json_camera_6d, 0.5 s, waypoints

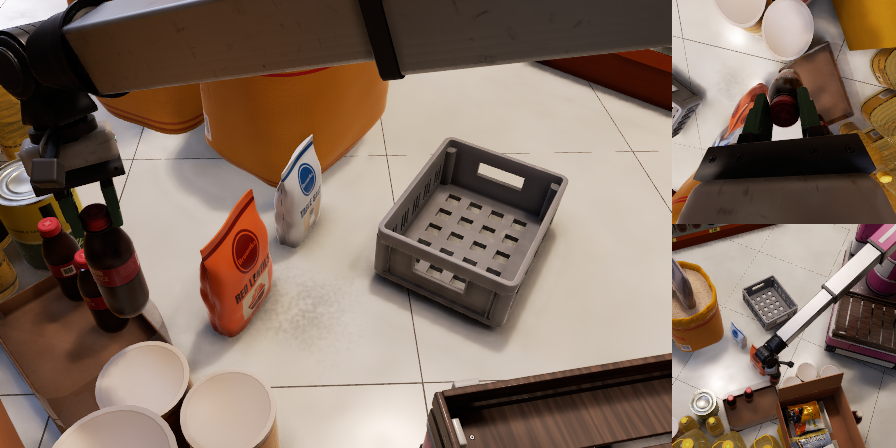R -282 -7 676, 14 88 45, -91 29 -29, 33. Camera 854, 1 -70 -71
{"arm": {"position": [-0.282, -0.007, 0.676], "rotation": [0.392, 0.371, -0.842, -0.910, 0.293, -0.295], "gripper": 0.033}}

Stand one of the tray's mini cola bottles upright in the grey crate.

{"arm": {"position": [-0.171, -0.038, 0.652], "rotation": [0.407, 0.367, -0.837, -0.903, 0.302, -0.307], "gripper": 0.027}}
